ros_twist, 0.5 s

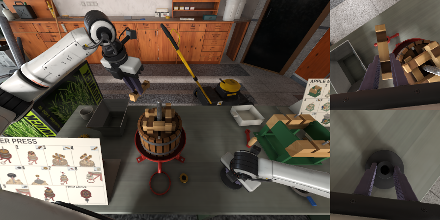R 419 -232 25, 24 -24 -94, -70 -71 0, 40. L 544 251 329, 36 -6 -93, -17 -99 0, 23. Base. Head 15 44. Camera 149 21 636, 69 19 -70, 26 -97 0

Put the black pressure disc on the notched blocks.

right_twist: {linear: {x: 0.004, y: 0.010, z: 0.047}, angular: {x: 0.00, y: 0.00, z: 0.11}}
right_gripper: {position: 0.030}
left_twist: {linear: {x: -0.042, y: -0.022, z: 0.003}, angular: {x: 0.00, y: 0.00, z: 0.10}}
left_gripper: {position: 0.000}
cmd_vel: {linear: {x: 0.000, y: 0.000}, angular: {z: 0.000}}
head: {pan: 0.00, tilt: 0.00}
